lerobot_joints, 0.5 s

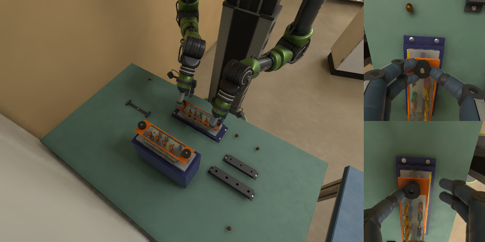R joints -36 -14 123 -18 -72 -152, 378 -42 88, 0 1 -100, -99 -14 0, 52, tips 0 -38 146, 12 31 147, -12 31 146. L joints -18 -17 124 -11 -68 -164, 403 134 81, 0 0 -100, 100 -5 0, 15, tips 0 16 144, 12 -19 146, -12 -14 145. Torso joints 731. Base. Camera 825 255 763, -43 -31 -85, -56 83 -2
{"right_j1.pos": -36.4, "right_j2.pos": -14.2, "right_j3.pos": 122.5, "right_j4.pos": -18.4, "right_j5.pos": -72.4, "right_j6.pos": -151.7, "right_grip.pos": 41, "right_thumb_x.pos": 0.0, "right_thumb_y.pos": -38.3, "right_thumb_z.pos": 146.2, "right_index_x.pos": 11.5, "right_index_y.pos": 30.8, "right_index_z.pos": 146.7, "right_middle_x.pos": -11.5, "right_middle_y.pos": 30.6, "right_middle_z.pos": 146.5, "left_j1.pos": -18.4, "left_j2.pos": -17.1, "left_j3.pos": 123.7, "left_j4.pos": -10.7, "left_j5.pos": -68.0, "left_j6.pos": -163.7, "left_grip.pos": 12, "left_thumb_x.pos": 0.0, "left_thumb_y.pos": 16.0, "left_thumb_z.pos": 144.0, "left_index_x.pos": 11.5, "left_index_y.pos": -19.1, "left_index_z.pos": 146.0, "left_middle_x.pos": -11.5, "left_middle_y.pos": -13.7, "left_middle_z.pos": 145.5, "t1.pos": 731.1, "forward.pos": 0.0, "left.pos": 0.0, "turn_left.pos": 0.0}

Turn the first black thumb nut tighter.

{"right_j1.pos": -32.5, "right_j2.pos": -13.1, "right_j3.pos": 121.5, "right_j4.pos": -16.4, "right_j5.pos": -71.8, "right_j6.pos": -155.1, "right_grip.pos": 32, "right_thumb_x.pos": 0.0, "right_thumb_y.pos": -26.9, "right_thumb_z.pos": 144.1, "right_index_x.pos": 11.5, "right_index_y.pos": 31.4, "right_index_z.pos": 146.7, "right_middle_x.pos": -11.5, "right_middle_y.pos": 30.7, "right_middle_z.pos": 146.4, "left_j1.pos": -17.9, "left_j2.pos": -17.2, "left_j3.pos": 123.3, "left_j4.pos": -10.3, "left_j5.pos": -67.4, "left_j6.pos": -164.6, "left_grip.pos": 0, "left_thumb_x.pos": 0.0, "left_thumb_y.pos": -4.8, "left_thumb_z.pos": 134.5, "left_index_x.pos": 11.5, "left_index_y.pos": 4.0, "left_index_z.pos": 136.3, "left_middle_x.pos": -11.5, "left_middle_y.pos": -2.7, "left_middle_z.pos": 141.3, "t1.pos": 730.8, "forward.pos": -0.1, "left.pos": -0.1, "turn_left.pos": 0.0}
